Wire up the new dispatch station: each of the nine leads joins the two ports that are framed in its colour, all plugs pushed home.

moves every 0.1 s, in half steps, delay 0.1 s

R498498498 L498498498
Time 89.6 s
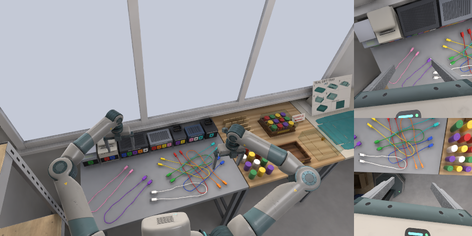C545 R575762427500600500598500519128e642710377 L426774461500600500598500519128e381719389

B504496504
B513487515
B525477528
B532471536
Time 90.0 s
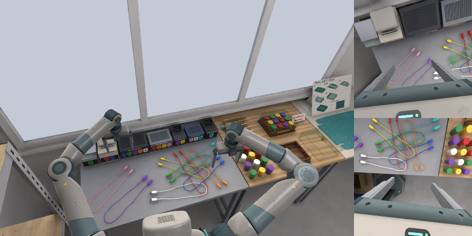C545 R572761435500600501597500523128e642709390 L422773462500600500597500523128e382719390

B532471535
B524477527
B512489514
hold
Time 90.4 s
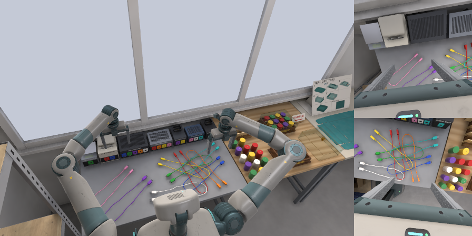C545 R569763456500600499595501531128e642709413 L418775471500600499595501531128e382719392

hold
hold
hold
hold
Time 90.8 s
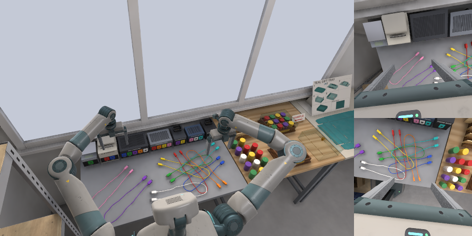C545 R568761453500600500595500531128e641710412 L416773468500600500595500531128e381719392

hold
hold
hold
hold
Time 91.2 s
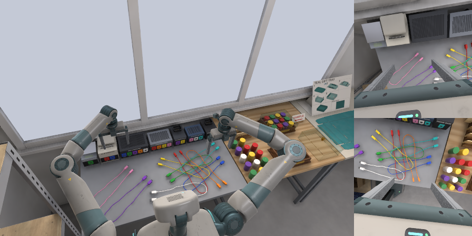C545 R569762454500600500595500531128e641710412 L417774469500600500595500531128e382719392

hold
hold
R491508507502498500460
R479518517504496501460
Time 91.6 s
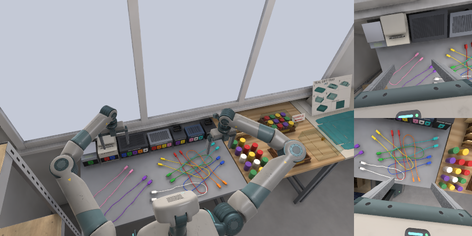C545 R568762454500600500595500531128e641710412 L417774469500600500595500531128e382719392

R458538534508494501460
R441558551510490504460
R428572565513488504460e453502553
R421580572515486507460e448504556
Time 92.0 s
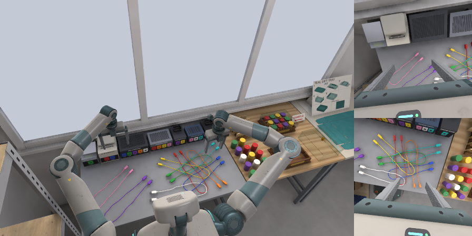C545 R561770461499600504594500535088e637710417 L417774469500600500595500531128e382719392

R419582574515486507500
R419582574515486507460
R419582574517486509500
R419582574517486509500e440526557
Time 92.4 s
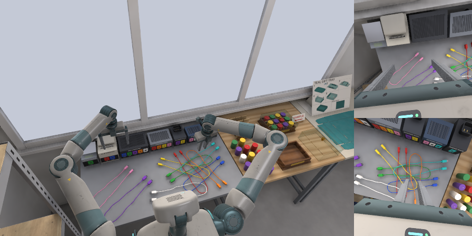C545 R546785475495599512590500543031e627711428 L417774469500600500595500531128e382718392

R419582574517486509500e436528556
R421582574515486509500e432534556
R423586572515486509500e434544554
R428592567515486509500e437550550
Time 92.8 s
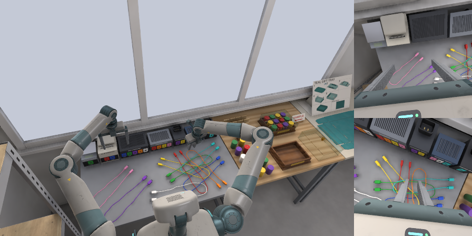C545 R531801488489597519586500551031e616716438 L417774469500600500595500531128e382718392

R436596558515488509500
R447598548515488509500
R462578534511492508500
R476554520507494505500
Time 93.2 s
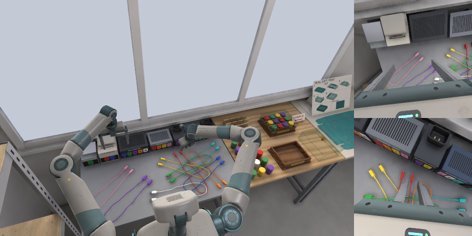C545 R520819499482595526582500557031e606725445 L417774469500600500595500531128e381718392

R488526510
hold
hold
hold
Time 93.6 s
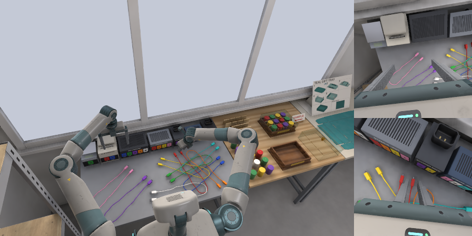C545 R518824501480594527581500559031e603730447 L417774469500600500595500531128e381718392

hold
hold
R501496496
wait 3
R500506498498504498497
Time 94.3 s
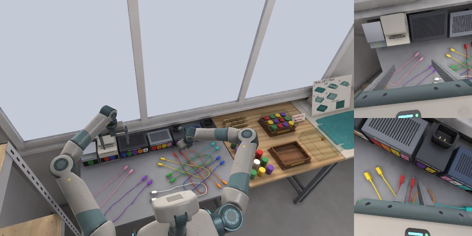C545 R518824501480594527581500559031e604730447 L417774469500600500595500531128e381718392

R500514498496506497500
R499528496493510495500
R500536498493510495500
R500534498494508497500
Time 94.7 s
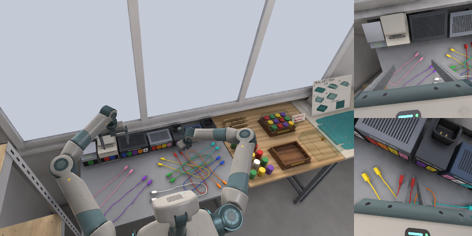C545 R518827501483595525584500555028e602731448 L417774469500600500595500531128e381718392

R500528498
R500518498
R500510498
hold
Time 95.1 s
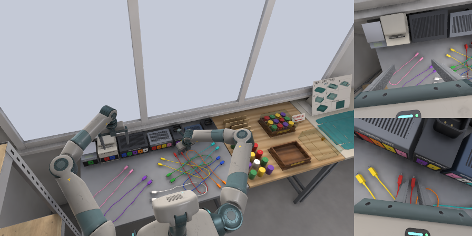C545 R518832501485596524585500553028e599734450 L417774469500600500595500531128e381718392

hold
hold
R499498496500500498473
hold
hold
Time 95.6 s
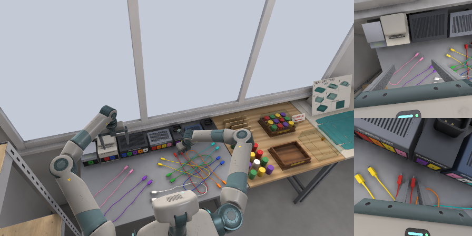C545 R518833501485596524585500553028e599734450 L417774469500600500595500531128e381718392

hold
hold
hold
R500478498e496486499
R500456498
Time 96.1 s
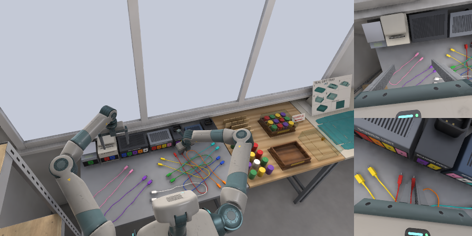C545 R518833500485596524585500553012e599733450 L417774469500600500595500531128e381719392

R500416498
R498384498502500502500
R495358493503502505500e520436479
R492348485503502509500e523432473
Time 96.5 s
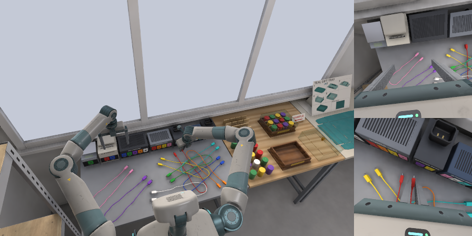C545 R518820501485596525585500553012e601727448 L417774469500600500595500531128e381719392

R490346476504502511500e527436470
R485348471506502515500e532444467
R484350465509500520500e538452464
R480350462511498522500e543458461
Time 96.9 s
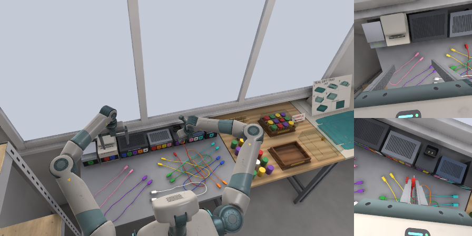C545 R516793497479594528586504552012e607715442 L417774469500600500595500531128e381719392

R481350458512496524500e543464461
R479352458512496524500e539466462
R479352458514494523500e530466464
R479352458515494521500e526468466
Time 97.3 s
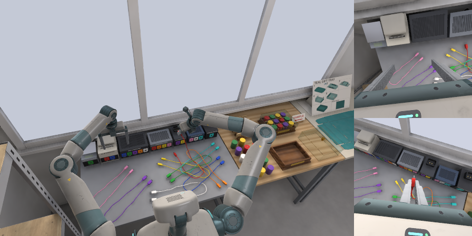C545 R513766490465587534583513554012e615707434 L417774469500600500595500531128e382719392

R478352460517492521500e524470467
R478352460519492521500e524472467
R478352460520492524500e521474469
R479352458522492524500e519476471
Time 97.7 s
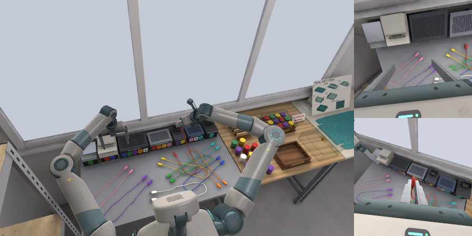C545 R509739483452578541579518559012e621701427 L417774469500600500595500531128e382719392

R477352458524490524500e517478472
R477350458526490525500e512478474
R479350458526490525500e510480475
R479350458528492525500e508480477
